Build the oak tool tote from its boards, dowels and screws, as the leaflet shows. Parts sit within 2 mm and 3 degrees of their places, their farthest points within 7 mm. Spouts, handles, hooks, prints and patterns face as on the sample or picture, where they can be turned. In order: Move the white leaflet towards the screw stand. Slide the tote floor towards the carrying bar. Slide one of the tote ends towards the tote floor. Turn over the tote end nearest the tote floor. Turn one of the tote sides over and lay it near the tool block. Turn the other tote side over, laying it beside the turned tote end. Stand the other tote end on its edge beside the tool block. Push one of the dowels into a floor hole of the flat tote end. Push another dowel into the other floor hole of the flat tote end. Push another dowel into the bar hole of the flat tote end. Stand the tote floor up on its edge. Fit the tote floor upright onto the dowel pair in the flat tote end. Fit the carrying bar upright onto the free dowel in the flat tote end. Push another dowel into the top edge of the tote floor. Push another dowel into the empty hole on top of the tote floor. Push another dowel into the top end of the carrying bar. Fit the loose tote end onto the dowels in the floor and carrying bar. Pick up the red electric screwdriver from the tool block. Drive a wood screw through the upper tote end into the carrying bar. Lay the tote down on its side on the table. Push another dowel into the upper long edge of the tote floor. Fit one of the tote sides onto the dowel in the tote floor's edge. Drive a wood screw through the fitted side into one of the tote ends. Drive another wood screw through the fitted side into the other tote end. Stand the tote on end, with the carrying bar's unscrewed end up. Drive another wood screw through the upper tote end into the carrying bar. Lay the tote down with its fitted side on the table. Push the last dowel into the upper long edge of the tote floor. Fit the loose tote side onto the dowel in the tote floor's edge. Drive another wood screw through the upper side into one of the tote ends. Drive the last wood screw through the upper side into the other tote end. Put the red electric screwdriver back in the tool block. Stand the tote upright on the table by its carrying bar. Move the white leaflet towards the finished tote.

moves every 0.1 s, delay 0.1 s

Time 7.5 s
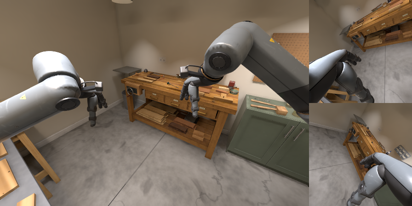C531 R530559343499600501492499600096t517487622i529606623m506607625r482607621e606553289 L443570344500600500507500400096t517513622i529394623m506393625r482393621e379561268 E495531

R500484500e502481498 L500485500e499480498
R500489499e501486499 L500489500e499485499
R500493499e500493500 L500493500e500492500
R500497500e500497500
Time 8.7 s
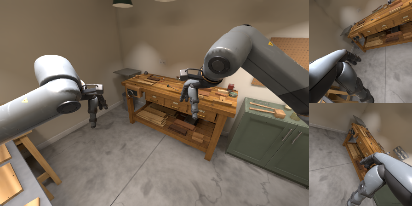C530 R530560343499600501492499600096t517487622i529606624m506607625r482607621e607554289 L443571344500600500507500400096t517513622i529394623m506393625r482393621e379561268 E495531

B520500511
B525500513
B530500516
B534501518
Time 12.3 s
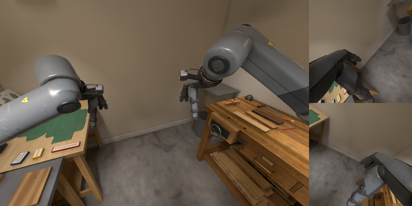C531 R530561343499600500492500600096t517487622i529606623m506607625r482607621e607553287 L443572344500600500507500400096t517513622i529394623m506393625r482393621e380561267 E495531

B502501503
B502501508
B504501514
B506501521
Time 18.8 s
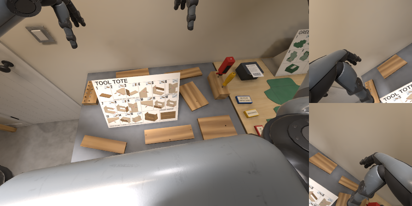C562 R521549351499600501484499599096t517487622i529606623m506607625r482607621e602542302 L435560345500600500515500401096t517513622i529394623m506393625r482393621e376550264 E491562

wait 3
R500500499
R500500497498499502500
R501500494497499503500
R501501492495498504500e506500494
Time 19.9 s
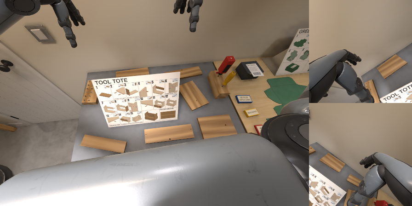C563 R521549345489599490479508597096t517487622i529606623m506607625r482607621e605542299 L435560345500600500515500401096t517513622i529394623m506393625r482393621e376550264 E491562

R500493478489496512500e511501486
R500490477488496513500e511497484
R499486475487496514500e512497483
R499481473486497516500e512496481
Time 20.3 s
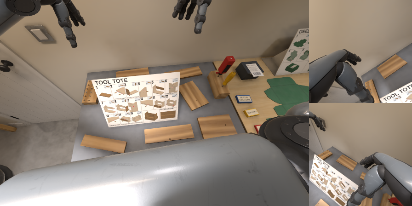C563 R520545334473592473471519594096t517487622i529606623m506607625r482607621e610542292 L435560345500600500515500401096t517513622i529394623m506393625r482393621e376550264 E491562

R498476472486497517500e513495479
R498471471485497518500e512493478
R497466472485498520500e510492478
R497460474484499521500e509491478
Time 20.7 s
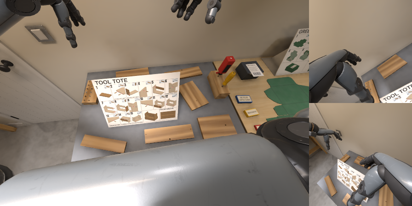C562 R519533322453575453461529587096t517487622i529606623m506607625r482607621e615540284 L435560345500600500515500401096t517513622i529394623m506393625r482393621e376550264 E491562

R497456476483499521500e508487477
R497452479483500521500e506484477
R496448482482500522500e504482478
R496445486481501522500e502482480
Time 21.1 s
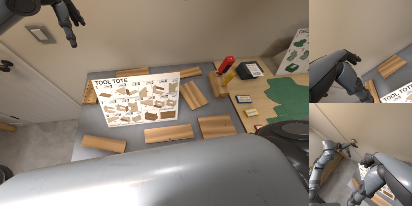C563 R517513311434544439450536579096t517487622i529606623m506607625r482607621e618534274 L435560345500600500515500401096t517513622i529394623m506393625r482393621e376550264 E491562

R496444491480502521500e500480481
R496444497479503521500e498479482
R496445503478504521500e495478485
R495448508477504520500
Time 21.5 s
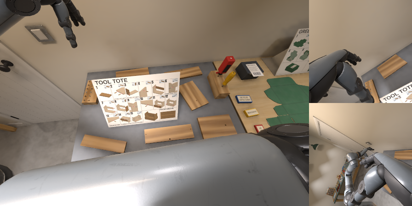C562 R515487308425503434440540570096t517487622i529606623m506607625r482607621e618525265 L435560345500600500515500401096t517513622i529394623m506393625r482393621e376550264 E491562

R494453511475503519500
R493458513472501517500
R493465517469500516500e491482496
R493472520468499515500e492487500
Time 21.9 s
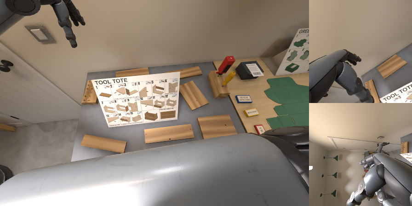C562 R513466313428459444431548554096t517487622i529606623m506607625r482607621e614515261 L435560345500600500515500401096t517513622i529394623m506393625r482393621e376550264 E491562

R493480523466498514500e492488501
R493486526466497513500e491488502
R492493528466497512500
R491499530467497511500
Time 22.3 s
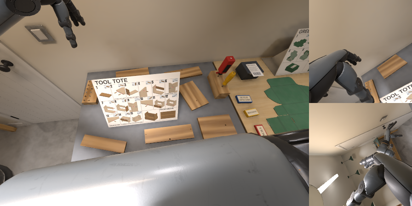C562 R510457324441425471419553526096t517487622i529606623m506607625r482607621e610508261 L435560345500600500515500401096t517513622i529394623m506393625r482393621e376550264 E491562

R491505531468498509500
R491510531469498508500
R491514529471498508500
R490518527473499507500
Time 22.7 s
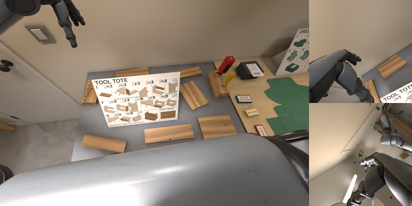C562 R507459339453412507412547499096t517487622i529606623m506607625r482607621e606503262 L435560345500600500515500401096t517513622i529394623m506393625r482393621e377550264 E491562

R491520525475499505500
R492521522477499505500e494496506
R492520518480499504500e495497506
R493520516482499503500e495497505
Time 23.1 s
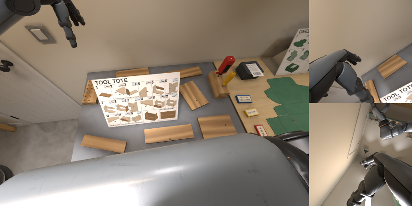C562 R503468350460416538408536482096t517487622i529606623m506607625r482607621e602500264 L435560345500600500515500401096t517513622i529394623m506393625r482393621e376550264 E491562

R494518513485499503500e495497504
R495516510488500502500
R496512507491500501500
R498507504494500501500
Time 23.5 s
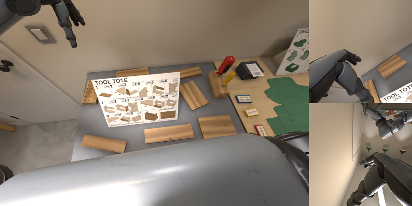C563 R500476356462425554407528475096t517487622i529606623m506607625r482607621e600499266 L435560345500600500515500401096t517513622i529394623m506393625r482393621e376550264 E491562

R499503501
R500501500
hold
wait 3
R501501501498500500500
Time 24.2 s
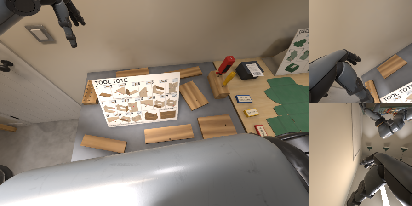C562 R500478357463426557407527474096t517487622i529606623m506607625r482607621e599499267 L435560345500600500515500401096t517513622i529394623m506393625r482393621e376550264 E491562

R504505504495500500500
R508510507491499500500
R511516510487499500500
R515521513483500501500
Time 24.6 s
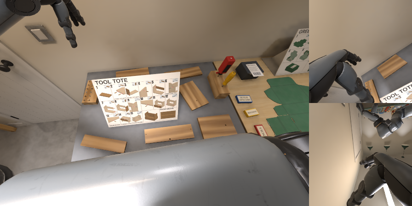C562 R502481360462432563408524470096t517487622i529606623m506607625r482607621e601500266 L435560345500600500515500401096t517513622i529394623m506393625r482393621e377550264 E491562

R518527515479500501500
R520533516475500502500
R522538516472500503500
R524544515468501505500e515517496
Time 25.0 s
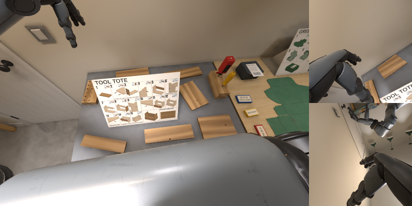C562 R510494367464456582407510465096t517487622i529606623m506607625r482607621e606505266 L435560345500600500515500401096t517513622i529394623m506393625r482393621e376550264 E491562

R525550513464502506500e515519496
R525555510461502508500e516522497
R524560507459503510500
R522564502457505511500
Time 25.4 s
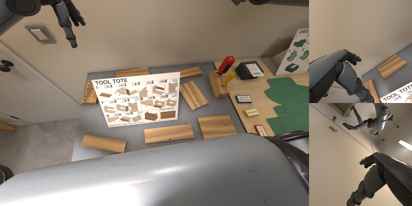C562 R521518372468501595407482469096t517487622i529606623m506607625r482607621e613514264 L435560345500600500515500401096t517513622i529394623m506393625r482393621e376550264 E491562

R520565497455507512500
R517562494454509513500e513532500
R517555495454512514500e511534502
R517545496454515515500e509534504
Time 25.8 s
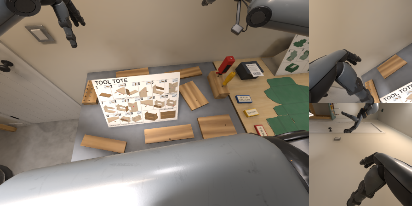C562 R529547371473555579411454502096t517487622i529606623m506607625r482607621e619526264 L435560345500600500515500401096t517513622i529394623m506393625r482393621e376550264 E491562

R515541495454517516500e506534507
R510538494455518516500e503537511
R504534494456519515500e500538515
R498531492457519513500e495536519
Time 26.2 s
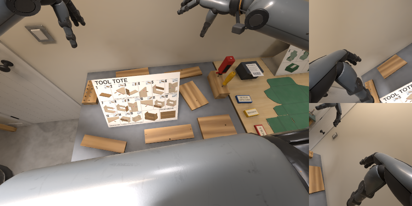C562 R534566367470588536431454555096t517487622i529606623m506607625r482607621e622542267 L435560345500600500515500401096t517513622i529394623m506393625r482393621e376550264 E491562

R492528491459518510500e493534521
R487525490462517508500e489529524
R484523489465517505500e487528524
R483519488467516502500e485525524
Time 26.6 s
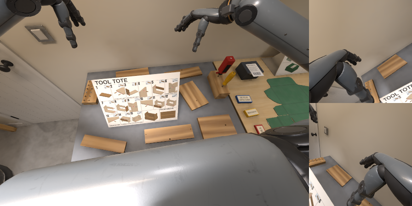C563 R530578362460591491455489589096t517487622i529606623m506607625r482607621e619557276 L435560345500600500515500401096t517513622i529394623m506393625r482393621e376550264 E491562

R483516487471515500500e484520523
R483514488475513498500e484516521
R484512489478512497500e484514520
R485509490482510496500e485510518
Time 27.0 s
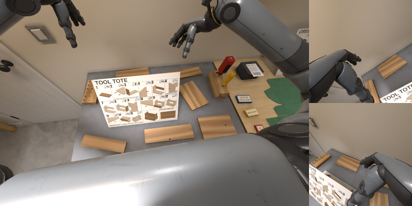C562 R523584355455582463474527593096t517487622i529606623m506607625r482607621e612566285 L435560345500600500515500401096t517513622i529394623m506393625r482393621e376550264 E491562

R488507491486508495500e487507515
R490504493489507496500e489505512
R493503495492505497500e491505509
R496502496495503497500e494504506
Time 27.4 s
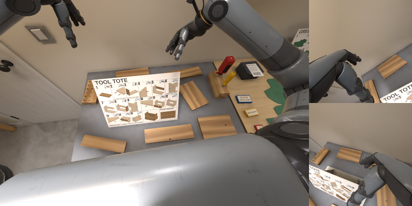C563 R518587352455576453488547587096t517487622i529606623m506607625r482607621e606569292 L435560345500600500515500401096t517513622i529394623m506393625r482393621e377550264 E491562

R498501498
hold
hold
R486506498t500502501i500498501m500497500r500497500
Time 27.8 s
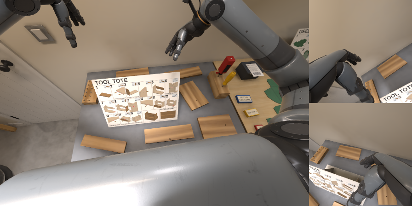C563 R517587351455575451490550586096t517487622i529606623m506607625r482607621e605570294 L435560345500600500515500401096t517513622i529394623m506393625r482393621e376550264 E491562

R471512495t500508502i499492501m500492500r501492500
R458518493t500511501i499489501m500488500r501488500
R451520493t500511501i499488500m500488500r501488500
R449521492t500512500i499489500m500488500r501488500
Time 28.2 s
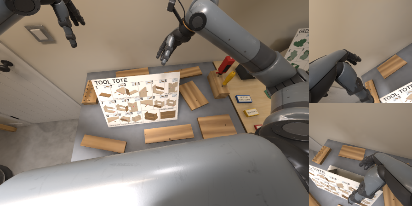C562 R504593349456575451490550586083t517497624i528596625m506597625r483596621e599573298 L435560345500600500515500401096t517513622i529394623m506393625r482393621e376550264 E491562

R452520492500501501500t500512500i499488500m500488500r501488500
R461517493t500511500i499488500m500488500r501488500
R471512494t500511500i499489500m500488500r501489500
R484507497t500509500i500495500m500495500r500495500
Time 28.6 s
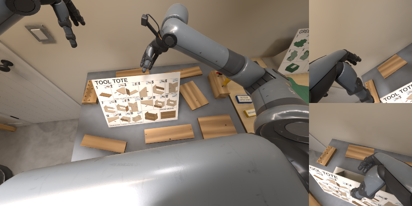C563 R485601346455575451490550586054t517511624i527580625m506582625r484581621e588579304 L435560345500600500515500401096t517513622i529394623m506393625r482393621e377550264 E491562

Rt500502500i500496500m500495500r500496500
Rt500502500
Rt500502500i500497500m500498500
Rt500511498i499493499m500497499
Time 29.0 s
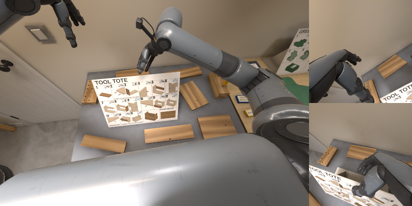C563 R482602346455575452491550586042t517516624i526575625m506575625r485576621e585580306 L435560345500600500515500401096t517513622i529394623m506393625r482393621e376550264 E491562

Rt500501500i500499500m500499500
R498504497t500499500i500502500m500501500
R493512491
R490516488m500501500
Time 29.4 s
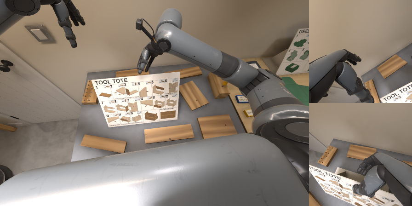C563 R482603345455575452491550586038t517520623i526574625m506575624r485576621e585581305 L435560345500600500515500401096t517513622i529394623m506393625r482393621e376550264 E491562

R491516489
R492514490
R493512491
R495509494
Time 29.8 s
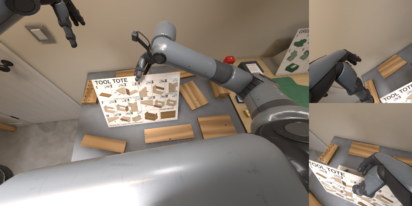C562 R478610341455575452491550586040t517519623i526575625m506575624r485576621e583584304 L435560345500600500515500401096t517513622i529394623m506393625r482393621e376550264 E491562

hold
hold
hold
Rt500505500i500495500m500495500r500495500
hold
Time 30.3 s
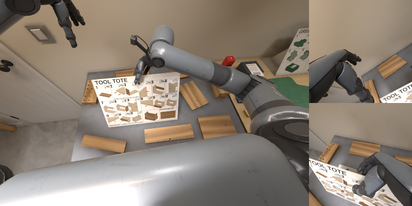C562 R477611339455575452491550586039t517519623i526575625m506575624r485575621e583585303 L435560345500600500515500401096t517513622i529394623m506393625r482393621e376550264 E491562

Ri500495500m500495500r500495500
Rt500504500i500495500m500495500r500495500
Ri500495500m500495500r500495500
Rt500504500i500495500m500495500r500494500
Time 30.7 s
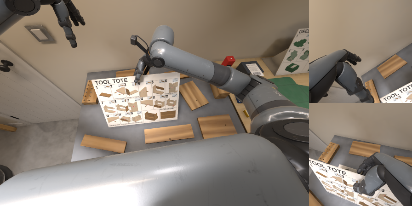C562 R477611339455575452491550586026t517525624i525567625m506568624r486568621e583585304 L435560345500600500515500401096t517513622i529394623m506393625r482393621e376550264 E491562

Rt500504500i500495500m500495500r500494500
Rt500504500i500495500m500495500r500494500
Rt500504500i500495500m500495500r501494500
Rt500504500i500495500m500495500r501494500
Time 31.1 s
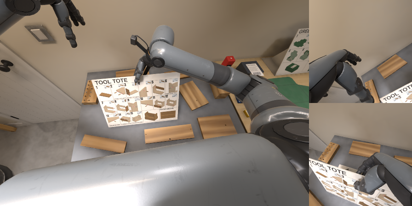C562 R477611340455575452491550586016t517529624i525561625m506562625r486561621e583585304 L435560345500600500515500401096t517513622i529394623m506393625r482393621e376550264 E491562

Rt500504500i500495500m500495500r501494500
Rt500505500i499495500m500495500r501494500
Rt500505500i499494500m500495500r500500499
Rt500505500m500495500
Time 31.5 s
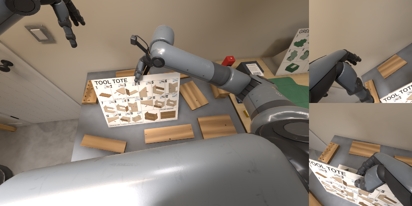C563 R477611340455575452491550586004t517534624i524555625m506555625r487554622e583585303 L435560345500600500515500401096t517513622i529394623m506393625r482393621e376550264 E491562

Rt500505500
Rt500505498i500495498m500498499r500499500
R500500499t502517493i499489495m500495497
Rt503528487i499483492m500492495r500497499
Rt504530485i498481491m500491495r500496498
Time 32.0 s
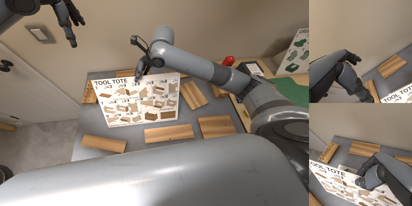C563 R477611339455575452491550586000t517538623i524552625m506553625r487555621e583585303 L435560345500600500515500401096t517513622i529394623m506393625r482393621e376550264 E491562

Rm500490495
Rr500498499
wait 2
R500498499500500499500
R500496499
R499494500
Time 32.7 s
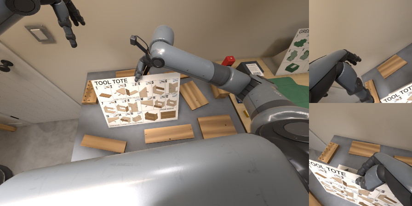C563 R477611339455575452491550586000t517539623i524552625m506553625r487554620e583585303 L435560345500600500515500401096t517513622i529394623m506393625r482393621e376550264 E491562

R499494500
R500496500
R500497500
hold
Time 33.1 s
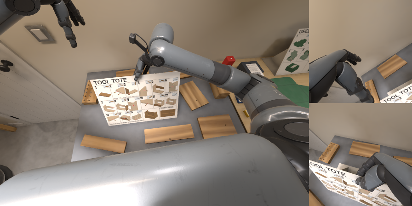C563 R477610339455575452491550586000t516539623i524552625m506553625r487555620e582585304 L435560345500600500515500401096t517513622i529394623m506393625r482393621e376550264 E491562

hold
R501487500
R503476501
R513475505
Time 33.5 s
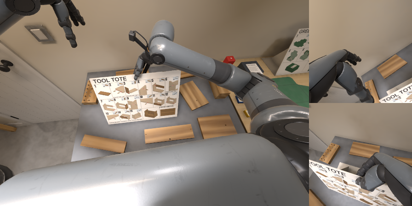C563 R477606339455575452491549586000t516539623i524552625m506553625r487555620e582584305 L435560345500600500515500401096t517513622i529394623m506393625r482393621e376550264 E491562

R525483508t506529486m500489494
R534491511
R539497512
R540499513
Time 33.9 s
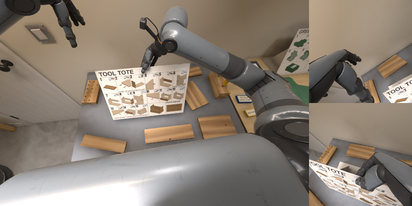C563 R488600343455575452491549586000t517539623i524552625m506553625r487554620e588580303 L435560345500600500515500401096t517513622i529394623m506393625r482393621e377550264 E491562

R539499513499499499500
R539499513
R539499513e522489485
R538499513
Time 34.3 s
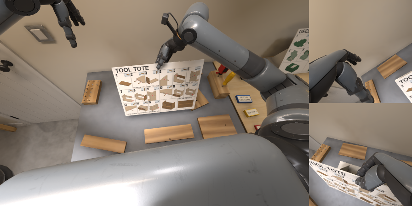C563 R505600349456575451491550586000t517538623i524552625m506553625r487554620e598578297 L435560345500600500515500401096t517513622i529394623m506393625r482393621e376550264 E491562

R539499513
R540499513
R538499512
R533499511
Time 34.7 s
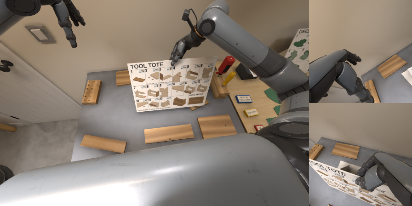C563 R521600354456575451490550586000t517538623i524552625m506553625r487554620e605574291 L435560345500600500515500401096t517513622i529394623m506393625r482393621e376550264 E491562

R526499509
R514499505
hold
hold
